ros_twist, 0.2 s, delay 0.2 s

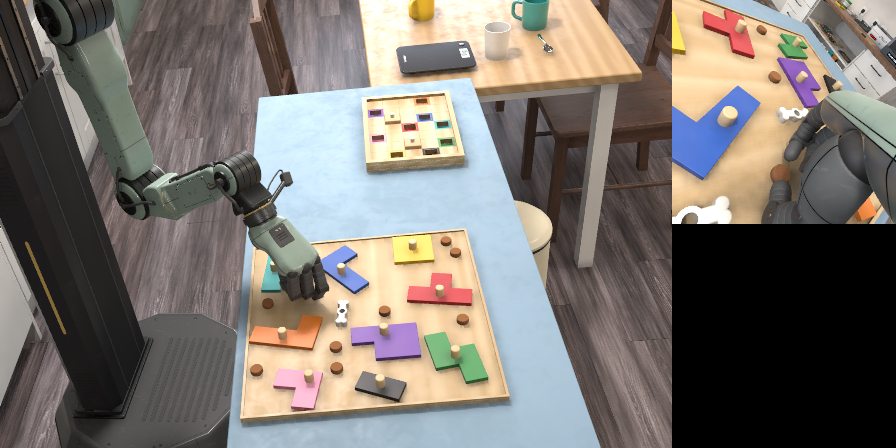R 490 -261 813, 2 -1 -100, 73 -69 2, 14, tips 22 33 129, 23 79 130, 8 52 90, -13 48 80. Base. Camera 747 -1364 1848, -13 78 -61, 99 9 -9

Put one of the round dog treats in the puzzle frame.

twist: {linear: {x: 0.000, y: 0.000, z: 0.000}, angular: {x: 0.00, y: 0.00, z: 0.00}}
gripper: {position: 0.005}
thumb: {thumb_x: 0.000, thumb_y: 0.000, thumb_z: 0.000}
index: {index_x: 0.003, index_y: -0.013, index_z: 0.001}
middle: {middle_x: 0.000, middle_y: 0.000, middle_z: 0.000}
ring: {ring_x: 0.000, ring_y: 0.000, ring_z: 0.000}
cmd_vel: {linear: {x: 0.000, y: 0.000}, angular: {z: 0.00}}
